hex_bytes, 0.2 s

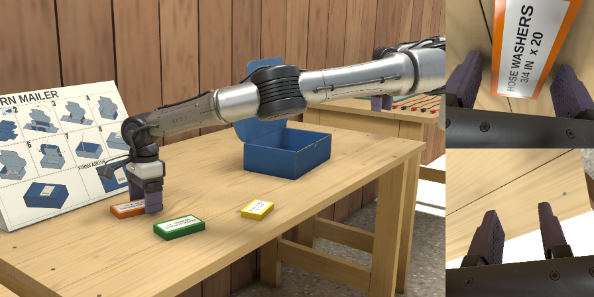R 557 327 1740, 0 100 0, 85 0 53, 40. L -182 432 1106, 0 100 0, -55 0 84, 77. Camera 451, 0 26 96, 100 0 0

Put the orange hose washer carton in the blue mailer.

80080080080080080092C8018008188008008002D8
